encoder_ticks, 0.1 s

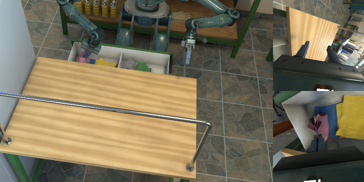R joints 56 57 -78 112 54 -100 55, 392 -330 770, 0 -39 -92, 1 92 -39, 4. L joints 48 65 -50 129 36 -73 -31, 503 264 947, 76 -1 -65, 65 0 76, 60. Torso joints 339. Base. Camera 1728 38 2210, -61 -1 -79, -11 99 7
2689,2697,1158,3322,2657,908,2673,4,2596,2783,1483,3516,2462,1212,1693,60,339,0,0,2048

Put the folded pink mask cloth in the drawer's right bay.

2683,2661,1146,3311,2637,889,2699,1,2596,2783,1483,3516,2463,1212,1693,60,339,0,0,2048
